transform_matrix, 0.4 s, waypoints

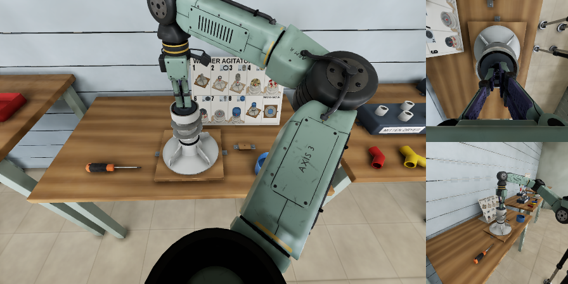R 700 108 271, 0 0 -100, -100 -6 0, 8. Base. Head 2 49. Camera 234 2 608, 66 2 -75, 3 -100 0
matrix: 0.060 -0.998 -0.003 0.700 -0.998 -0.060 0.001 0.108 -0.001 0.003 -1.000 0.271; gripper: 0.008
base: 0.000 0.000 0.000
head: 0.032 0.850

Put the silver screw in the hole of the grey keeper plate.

matrix: 0.061 -0.998 0.003 0.700 -0.998 -0.061 0.004 0.108 -0.004 -0.003 -1.000 0.272; gripper: 0.023
base: 0.000 -0.001 0.000
head: 0.044 0.850
